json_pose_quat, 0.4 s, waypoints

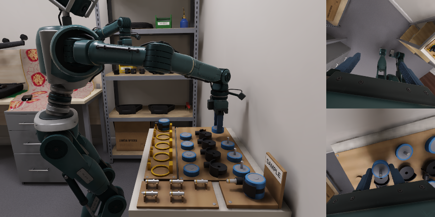R 550 -385 57, 1 0 -100, -43 -91 -1, 48. L 331 217 301, 0 0 -100, 0 -100 0, 110. Base. Camera 11 -1088 387, 37 89 -28, 92 -39 -2
{"right": {"position": [0.550, -0.385, 0.057], "rotation": [0.003, -0.976, 0.218, -0.005], "gripper": 0.048}, "left": {"position": [0.331, 0.217, 0.301], "rotation": [0.000, 1.000, 0.000, -0.001], "gripper": 0.110}, "base": [0.000, 0.000, 0.000]}

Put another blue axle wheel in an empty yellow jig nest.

{"right": {"position": [0.424, -0.319, 0.064], "rotation": [0.004, -0.977, 0.214, -0.002], "gripper": 0.043}}
